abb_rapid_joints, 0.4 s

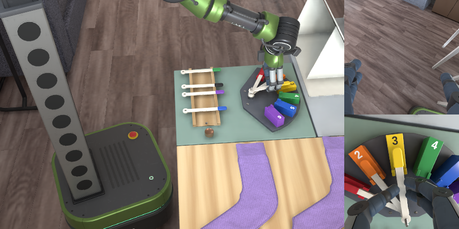R joints 23 26 38 35 -76 63, 540 -359 826, -1 -9 -100, -15 -98 9, 7, tips 0 -12 145, 12 12 146, -12 12 146. L joints 76 -20 108 54 -110 17, 311 420 991, 69 13 -71, 18 -98 0, 126, tips 0 75 145, 12 -74 147, -12 -74 147. Torso joints 819. Base. Camera -58 -1256 1780, 20 67 -71, 93 -35 -7
T_ROB_R: MoveAbsJ [22.5,25.9,37.8,34.7,-75.9,63.4], vmax, fine, tool0;
T_ROB_R: g_MoveTo 6.6;
T_ROB_R: Set_thumb [0.0,-11.7,144.7];
T_ROB_R: Set_index [11.5,11.7,146.4];
T_ROB_R: Set_middle [-11.5,12.4,145.7];
T_ROB_L: MoveAbsJ [75.6,-19.9,108.4,53.9,-110.2,17.2], vmax, fine, tool0;
T_ROB_L: g_MoveTo 126.1;
T_ROB_L: Set_thumb [0.0,75.2,145.4];
T_ROB_L: Set_index [11.5,-74.1,146.5];
T_ROB_L: Set_middle [-11.5,-74.1,146.5];
Set_torso [819.4];
Set_base [0.0,0.0,0.0];

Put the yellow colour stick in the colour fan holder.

T_ROB_R: MoveAbsJ [22.6,27.0,34.8,35.0,-74.3,62.2], vmax, fine, tool0;
T_ROB_R: g_MoveTo 0.0;
T_ROB_R: Set_thumb [0.0,0.6,139.5];
T_ROB_R: Set_index [11.5,-1.0,141.4];
T_ROB_R: Set_middle [-11.5,2.0,141.4];
Set_base [-0.1,0.0,0.0];
